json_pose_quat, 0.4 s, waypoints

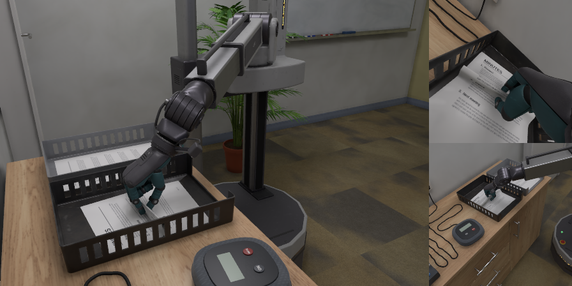R 558 -600 777, 0 1 -100, 0 -100 -1, 0, tips 16 43 117, 17 57 121, 7 32 70, -8 28 65, -17 31 57. Camera 1230 -770 1216, -82 42 -39, 46 89 -1
{"arm": {"position": [0.558, -0.600, 0.777], "rotation": [0.007, -1.000, 0.002, -0.002], "gripper": 0.000, "thumb": [0.016, 0.043, 0.117], "index": [0.017, 0.057, 0.121], "middle": [0.007, 0.032, 0.070], "ring": [-0.008, 0.028, 0.065], "little": [-0.017, 0.031, 0.057]}}

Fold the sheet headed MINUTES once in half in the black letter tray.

{"arm": {"position": [0.557, -0.600, 0.781], "rotation": [0.012, -1.000, 0.002, 0.002], "thumb": [0.017, 0.054, 0.115], "index": [0.019, 0.042, 0.116], "ring": [-0.008, 0.029, 0.063], "little": [-0.016, 0.031, 0.057]}}
